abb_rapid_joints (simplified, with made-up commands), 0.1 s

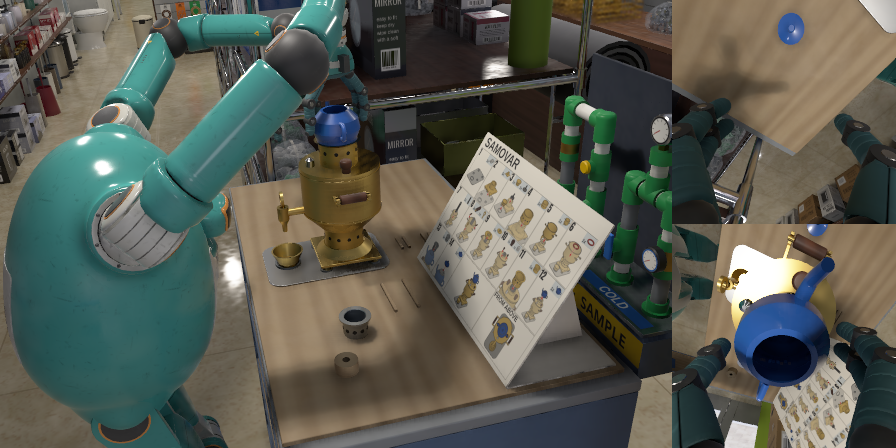R joints 137 37 -91 73 130 -96 48, 435 9 318, 0 0 -100, 96 28 0, 107, tips 0 -64 145, 12 60 147, -12 60 147. L joints 121 82 -95 101 -66 91 -114, 442 299 212, 0 0 -100, -92 -40 0, 104, tips 0 61 145, 12 -60 146, -12 -60 146. Torso joints 476. Base. Camera -4 -1137 727, 31 83 -46, 92 -38 -7
T_ROB_R: MoveAbsJ [137.1,37.2,-90.9,73.4,129.5,-95.7,47.8], v10, fine, tool0;
T_ROB_R: g_MoveTo 106.7;
T_ROB_R: Set_thumb [0.0,-64.0,145.2];
T_ROB_R: Set_index [11.5,59.8,146.8];
T_ROB_R: Set_middle [-11.5,59.9,146.8];
T_ROB_L: MoveAbsJ [120.6,82.1,-95.0,101.5,-65.8,90.8,-114.4], v10, fine, tool0;
T_ROB_L: g_MoveTo 104.2;
T_ROB_L: Set_thumb [0.0,61.1,145.5];
T_ROB_L: Set_index [11.5,-60.3,146.4];
T_ROB_L: Set_middle [-11.5,-60.2,146.4];
Set_torso [475.8];
Set_base [0.0,0.0,0.0];

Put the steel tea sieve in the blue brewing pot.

T_ROB_R: MoveAbsJ [138.4,36.4,-89.9,69.4,130.1,-99.0,46.5], v200, fine, tool0;
T_ROB_R: g_MoveTo 109.4;
T_ROB_R: Set_thumb [0.0,-64.4,145.2];
T_ROB_R: Set_index [11.5,62.3,146.6];
T_ROB_R: Set_middle [-11.5,62.5,146.6];
T_ROB_L: g_MoveTo 105.0;
T_ROB_L: Set_thumb [0.0,61.8,145.2];
T_ROB_L: Set_index [11.5,-60.6,147.0];
T_ROB_L: Set_middle [-11.5,-60.5,147.0];
Set_base [-0.1,0.0,0.0];
